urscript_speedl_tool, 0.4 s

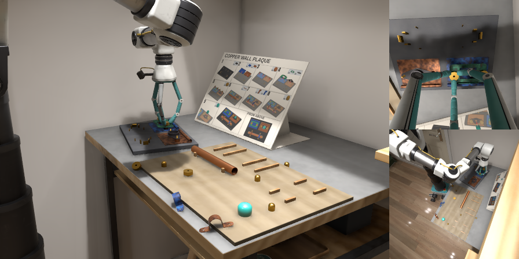R -105 359 1270, 0 100 0, 23 0 97, 19, tips 0 -15 199, 14 7 199, -14 8 199. Base. Camera 406, 0 29 96, 100 1 0

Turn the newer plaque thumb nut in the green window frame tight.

speedl(in_tool([0.002, 0.002, 0.000, 0.01, 0.02, 2.23]), a=5)
rq_move(250)
set_thumb([0.000, 0.000, 0.000])
set_index([-0.003, 0.003, 0.000])
set_middle([0.000, 0.000, 0.000])
set_base([0.000, 0.000, 0.000])
